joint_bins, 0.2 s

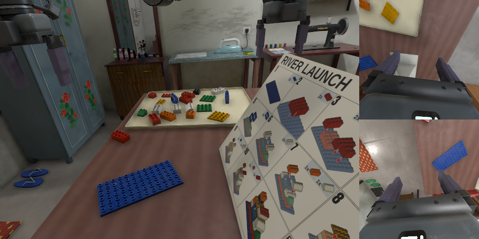R joints 9 -9 -39 84 -11 -97 50, 385 70 262, 0 0 -100, 0 100 0, 94. L joints -1 2 69 95 9 -97 -78, 166 628 251, 0 0 -100, 0 100 0, 94. Torso joints 712. Base. Camera 772 407 351, -89 -12 -45, -9 99 -9

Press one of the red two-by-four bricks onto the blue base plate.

128 128 128 128 128 128 128 255 128 128 128 128 128 128 128 255 128 139 114 142
